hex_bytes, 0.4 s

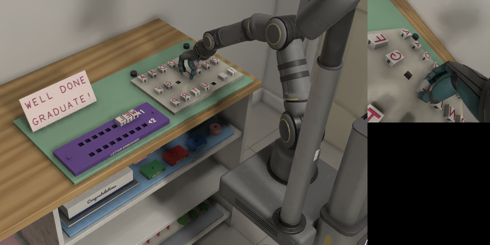R 49 1107 1522, 0 100 0, -68 0 73, 24, tips 12 20 105, 17 56 106, 4 57 105. Base. Camera 1146, 2 66 75, 100 -3 0

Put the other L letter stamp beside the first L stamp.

8708076A9800800800E35800800800800800800800800800800800800
